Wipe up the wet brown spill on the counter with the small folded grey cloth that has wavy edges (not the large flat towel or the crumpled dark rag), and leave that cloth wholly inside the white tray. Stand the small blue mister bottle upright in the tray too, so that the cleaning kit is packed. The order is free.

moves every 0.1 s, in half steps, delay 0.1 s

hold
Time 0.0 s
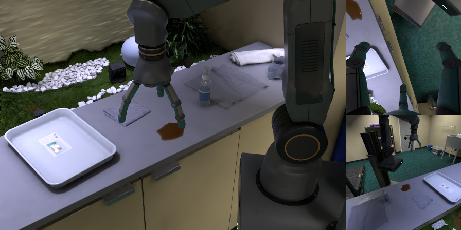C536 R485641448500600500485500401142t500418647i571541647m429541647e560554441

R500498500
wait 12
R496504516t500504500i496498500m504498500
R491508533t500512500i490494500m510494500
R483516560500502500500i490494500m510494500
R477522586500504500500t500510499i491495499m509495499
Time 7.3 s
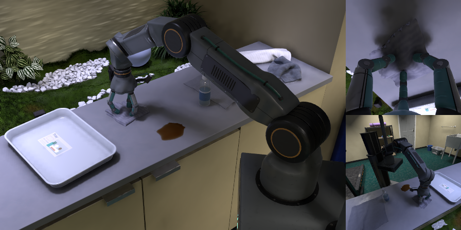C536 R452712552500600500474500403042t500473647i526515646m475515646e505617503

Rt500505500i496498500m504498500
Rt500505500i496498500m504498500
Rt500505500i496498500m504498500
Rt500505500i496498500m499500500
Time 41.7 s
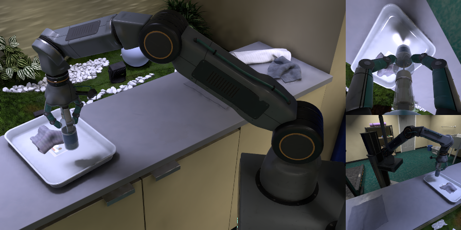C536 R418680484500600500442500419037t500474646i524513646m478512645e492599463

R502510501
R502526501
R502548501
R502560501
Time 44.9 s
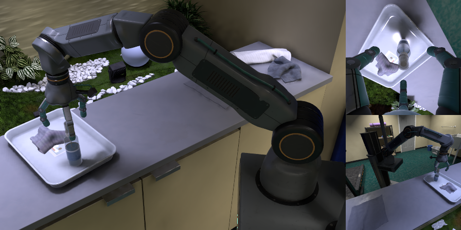C536 R418676485500600500442500419109t500437646i554532647m446531647e492599463

R543402490
R561420484
R563440483
R552458485
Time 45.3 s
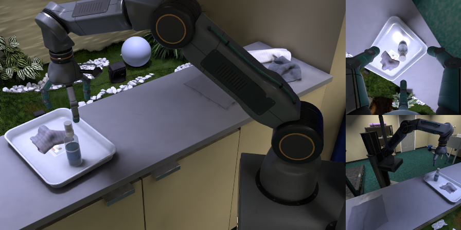C536 R425660483499600500442500419110t500437646i554532647m446531647e499589461

R530476491
R514490497
hold
R502498501
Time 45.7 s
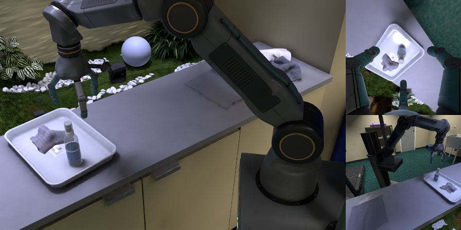C536 R430657481500600500442500419110t500437646i554532647m446531647e505582459

hold
hold
hold
hold
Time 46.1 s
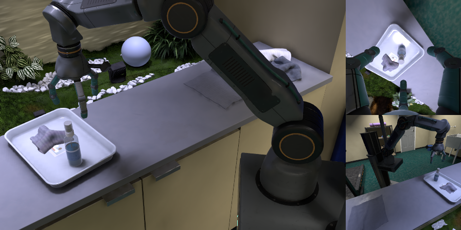C536 R430657481500600500442500419110t500437646i554532647m446531647e505582459

hold
hold
hold
hold
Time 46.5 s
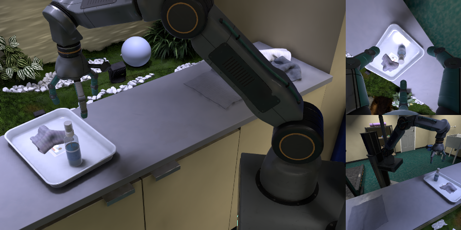C536 R430657481500600500442500419110t500437646i554532647m446531647e505582459

hold
hold
hold
hold
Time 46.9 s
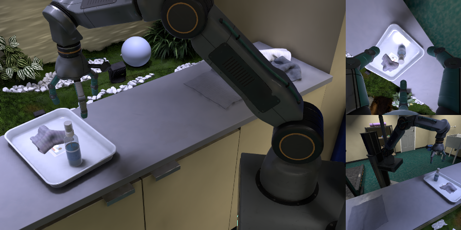C536 R430657481500600500442500419110t500437646i554532647m446531647e505582459

hold
hold
hold
hold
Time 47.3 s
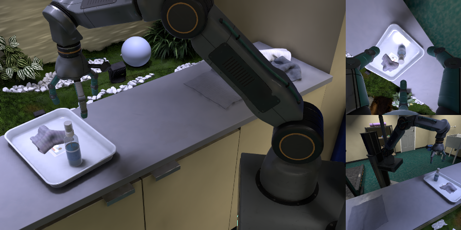C536 R430657481500600500442500419110t500437646i554532647m446531647e505582459

done
